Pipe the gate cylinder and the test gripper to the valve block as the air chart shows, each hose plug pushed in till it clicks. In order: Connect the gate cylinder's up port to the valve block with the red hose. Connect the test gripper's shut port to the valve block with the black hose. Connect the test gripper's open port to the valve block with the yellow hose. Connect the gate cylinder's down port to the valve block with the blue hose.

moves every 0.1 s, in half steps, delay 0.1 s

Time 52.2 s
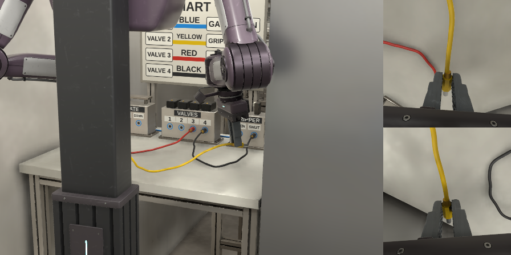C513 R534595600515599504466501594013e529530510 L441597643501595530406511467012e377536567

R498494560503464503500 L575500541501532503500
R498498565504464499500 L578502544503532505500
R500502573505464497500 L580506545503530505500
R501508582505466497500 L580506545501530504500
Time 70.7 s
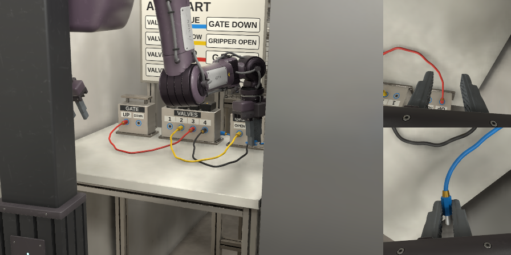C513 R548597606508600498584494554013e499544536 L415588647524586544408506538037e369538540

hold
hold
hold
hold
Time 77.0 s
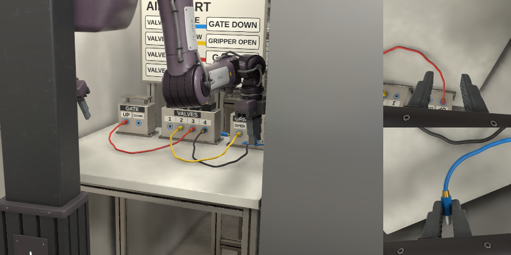C513 R548596606510599497561496579013e499544532 L417588648524587544408506538037e369538540

R492486487494444498500
R492484487494444498500
R492484487495442496500
R490484486497442497500
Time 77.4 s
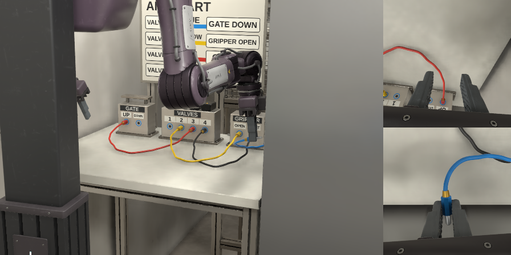C513 R547593603512599498521499598013e497543527 L417588648524587544408506538037e369538540

R488482486497442497500
R488480486496444494500
R488480484496444494500
R487480483497442495500
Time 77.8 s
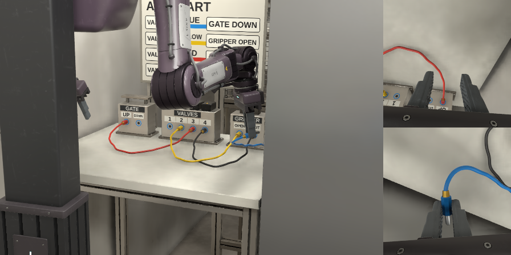C513 R544589600516599501477502597013e494542521 L417588648524587544408506538037e369538540

R483478482497442495500
R478476478496442494500
R474476477496442494500
R469482471497442495500
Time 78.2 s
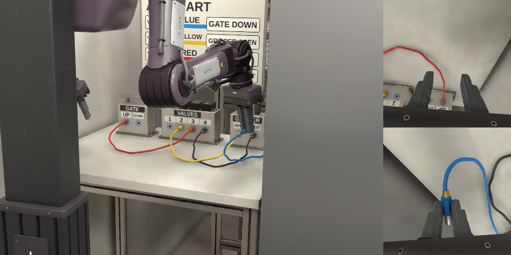C513 R541585597519598507438506578013e487540514 L417588648524587544408506538037e369538540

R463490465495444496500
R449506454490446499500
R439522443487448502500
R430538436484460505500
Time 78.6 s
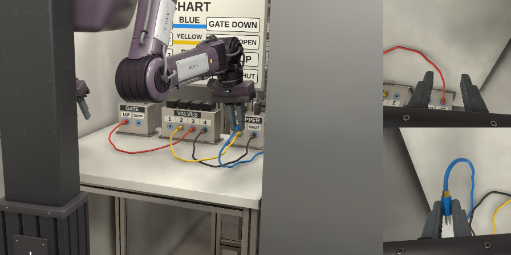C513 R533583589517598510411511544013e477536506 L416588648524587544408506538037e369538540

R428548435483470507500
R429552433482478509500
R426550435484486510500
R424542436487490508500
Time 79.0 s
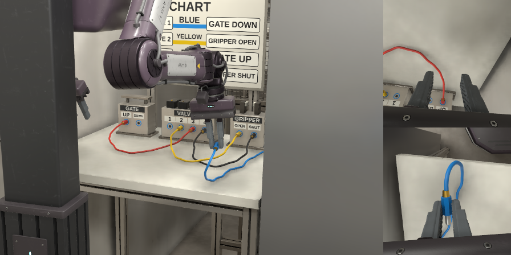C513 R517593575511599501402511519013e475526492 L416588648524587544408506538037e369538540

R419536438489490509500
R415528450491488510500
R416522467494484511500
R435514486498484508500
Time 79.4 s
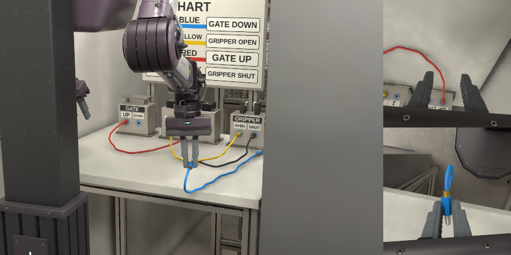C513 R500601562505600493401506509013e486517481 L416588648524587544408506538037e369538540

R460508500500488506500
R482502505501494503500
hold
R498500499
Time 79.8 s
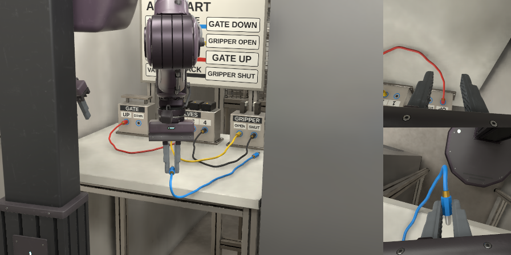C513 R490603561502600493400502500013e494516480 L417588648524587544408506538037e369538540

hold
hold
hold
hold
hold
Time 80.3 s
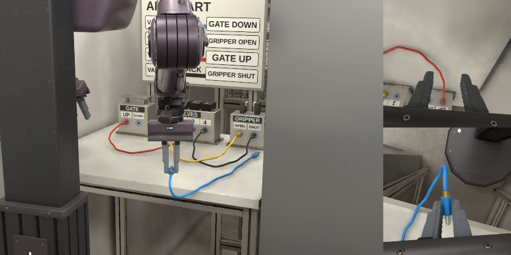C513 R490603561502600493400502500013e495516480 L416588648524587544408506538037e369538540

hold
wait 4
R499500504500494500500
R496502511501488503500
R493506521503480503500
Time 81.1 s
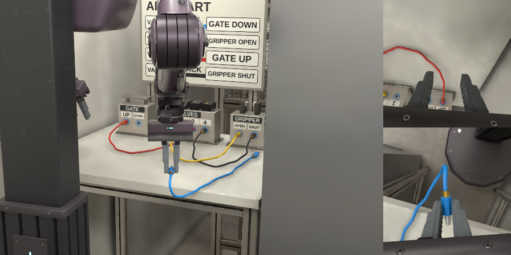C513 R490603561502600493400502498013e495516481 L416588648524587544408506538037e369538540

R490510530503474503500
R490510539503468503500
R485510546505464504500
R480512550506464502500
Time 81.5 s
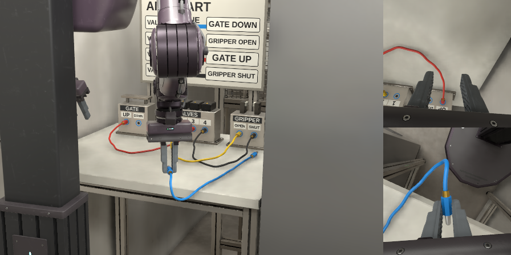C513 R488605568501600496402500479013e495521485 L416588648524587544408506538037e369538540

R477512558504464501500
R470510566501464503500
R461508576501464503500
R452504583500466500500
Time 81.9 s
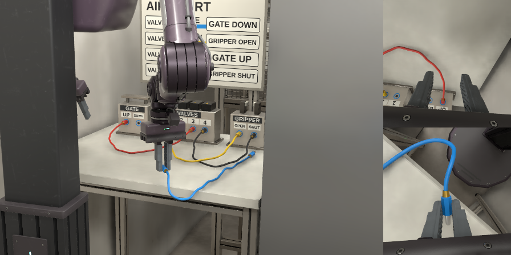C513 R483608580500600498412499453013e498530496 L417588648524587544408506538037e369538540

R445500585498470499500
R440496582496474499500
R436494576494478498500
R431500570493482496500
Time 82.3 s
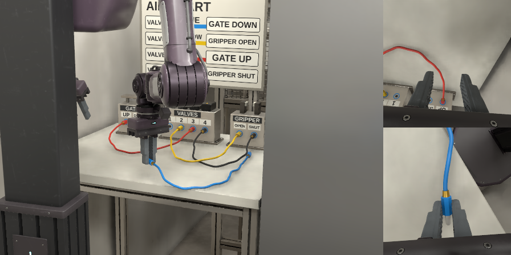C513 R472609599501600496425499434013e497541516 L416588648524587544408506538037e369538540

R434508563493486496500
R447520546494490498500
R461530531498494499500
R475530519
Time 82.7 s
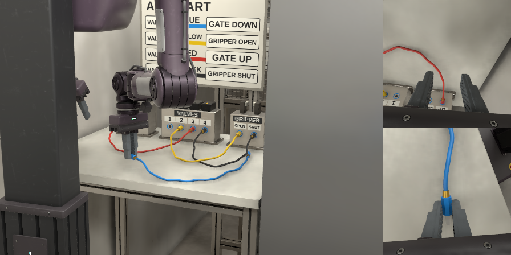C513 R458611613505599491433497426013e491545536 L416588648524587544408506538037e369538540

R486524510
R493514502
R499504497500500500500
R501498498
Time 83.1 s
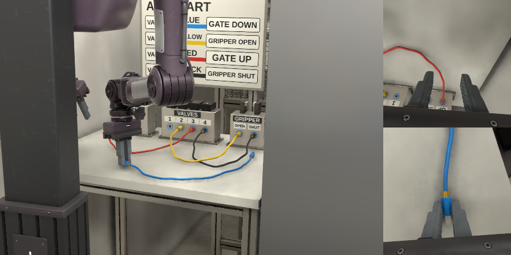C513 R454616616506599491434497425013e490545542 L416588648524587544408506538037e369538540

hold
R500498500500500500521
hold
hold
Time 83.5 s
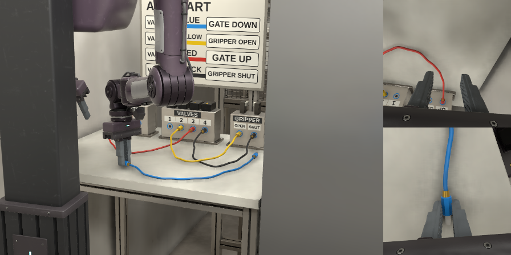C513 R454616616506599491434497425013e490545542 L416588648524587544408506538037e369538540

hold
hold
hold
R501498498
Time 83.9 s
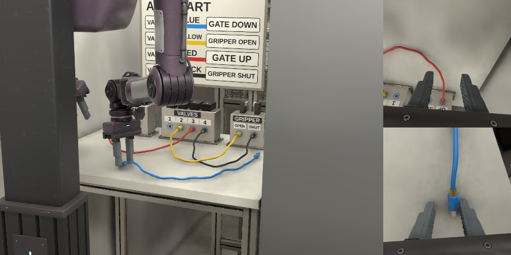C513 R454616616506599491434497425034e490545542 L416588648524587544408506538037e369538540

R501484498
R504468501502502501500
R520448509504508499500
R541438515507514498500 L503498497
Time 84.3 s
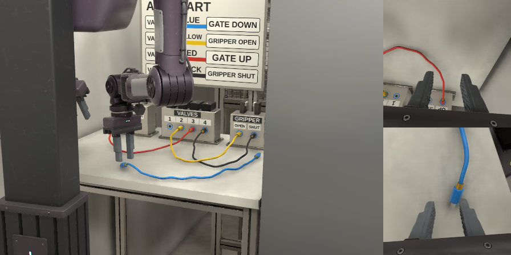C513 R454611617505600492433498426034e490545541 L416588648524587544408506538037e369538540

R569448520511524497500 L513502494498496499500
R591464525513532498500 L528506492494492498500
R599474525516534497500 L550514489489486494500
R602474528516534497500 L572520485483482493500
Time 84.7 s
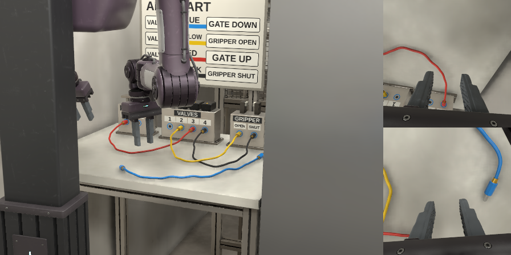C513 R471601622506600499420505441034e493545537 L421589647523588542406509534037e368538542

R603476527516534497500 L586526479482478492500
R601480524515534499500 L590528476480474491500
R602486522515534499500 L583526472481472494500
R603492520515534500500 L574522467483472495500
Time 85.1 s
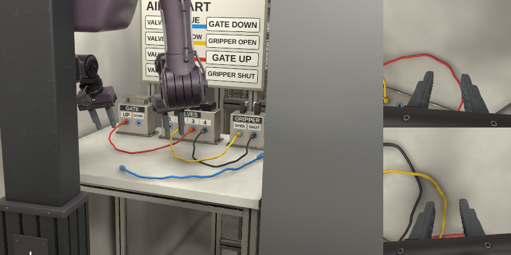C513 R493597629508599509407511464034e497544534 L439595643522592533403519514037e372542551

R603498518515534500500 L560522463482472498500
R601502518516534503494 L551520460483470501500
R602508516515534505500 L539518456486470504500
R603514514513534506500 L528518452487470508500
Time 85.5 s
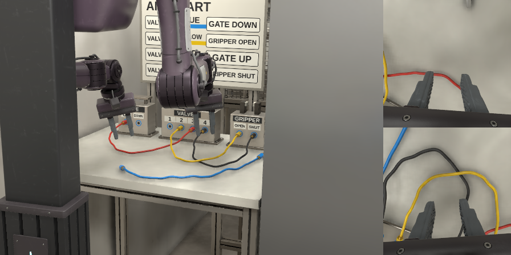C513 R517597633510598518401511491034e495544534 L452600635516595526402519489037e377544561

R603518514513534506504 L516516450486470510500
R603520514515534507500 L510514451488470511500
R599520513514534509500 L506512447488470513500
R589518512512530508500 L504510447488472513500
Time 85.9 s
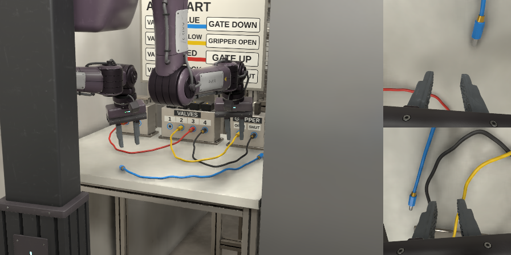C513 R540601636509596525402505518028e491545542 L456604624503598519407509466037e380545571

R567514509509522505500 L503510451489474513500
R541508505506514502500 L502510454490476512500
R516500501 L500506466493482508500
R502496501501502498500 L498502479494488504500
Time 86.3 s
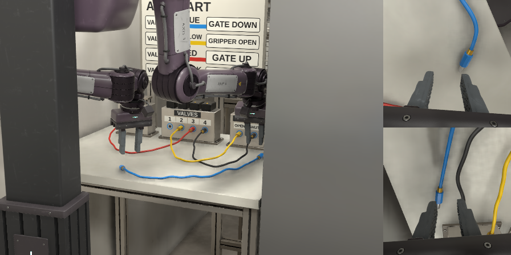C513 R553604638509595529405499533028e492544551 L458607614491599510415498448037e385544579

L497500489497494501500
hold
hold
hold
R502504501502504501500 L497500497500504500500
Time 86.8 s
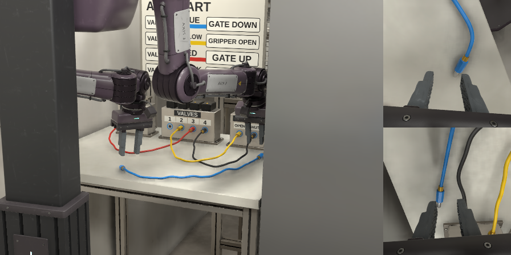C513 R553604638510595529406500533028e493544551 L458607612489599509417496444037e386544580

R506510502503510499500 L494502494501508498500
R511522506505520497500 L490506486503516499500
R514530509508526496500 L485510482503522497500
R512536508506520496500 L481512479503526497500
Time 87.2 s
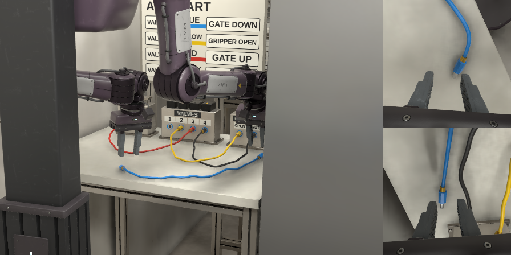C513 R555607639513595530409499541028e494544551 L457608611490599510413497450037e385544579

R509538505503514497500 L483514480505526497500
R504530501503508499500 L488522486505520497500
R498520499 L492528491501512498500
R496510499 L496526494
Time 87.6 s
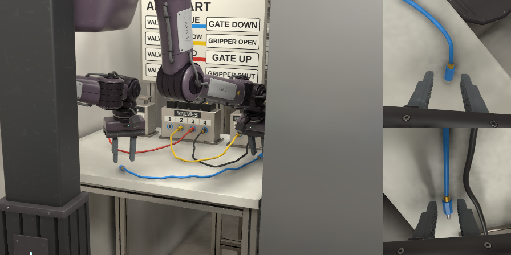C513 R557616641518593531414500551028e495543552 L454611608495599514406500467037e379545573

L497518497
hold
hold
hold
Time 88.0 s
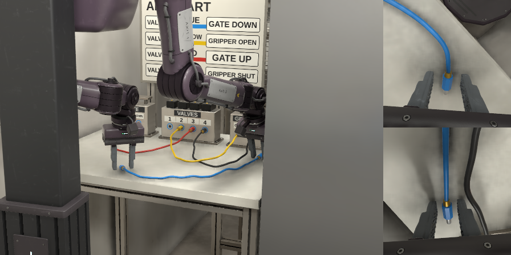C513 R557617641518593531414500551028e495543552 L453616607495599514405500468037e379545568

R499498497501500498472 L498500499500500500462
hold
hold
L499498497
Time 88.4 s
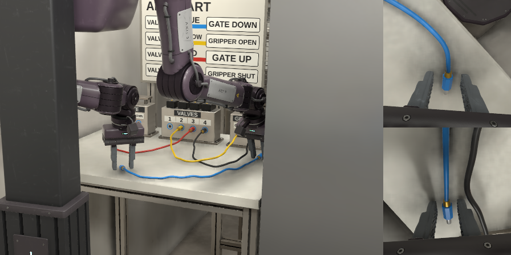C513 R557617641519593531414500551028e495543552 L453616607495599514405500468033e380545568

hold
hold
R498490499 L498492499
R498476499 L498480499501500498500
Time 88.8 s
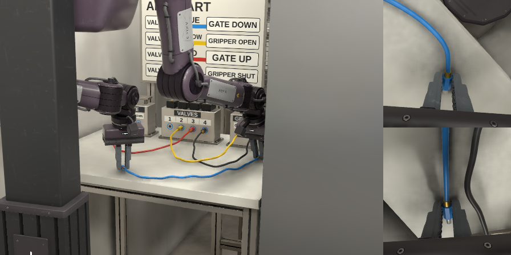C513 R557617641519593531414500551013e495543552 L454616607495599514405500468012e380545568

R497458497 L503468505501502492500
R496438494 L508458513499506483500
R496434494 L510458514498506480500
R496450494 L507470511499506485500
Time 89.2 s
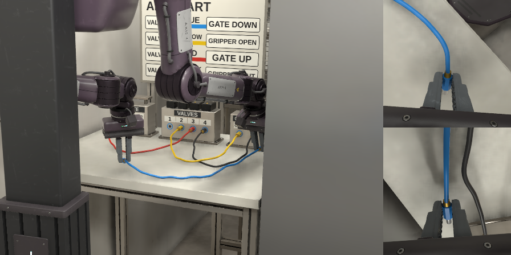C513 R557609641519593531414500551013e494544550 L455610609502599514405506471012e377545567

R497472497 L504482508
R498488499
L499498502501500498500
hold
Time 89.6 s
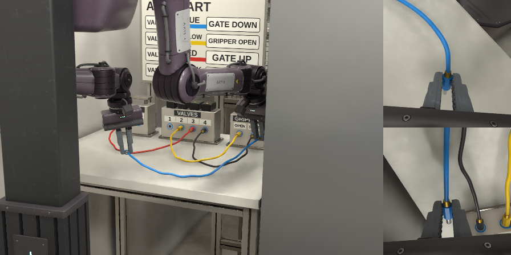C513 R557602640519593531414500551013e493544549 L456605610509599513404512473012e376544563

hold
hold
hold
R497498497
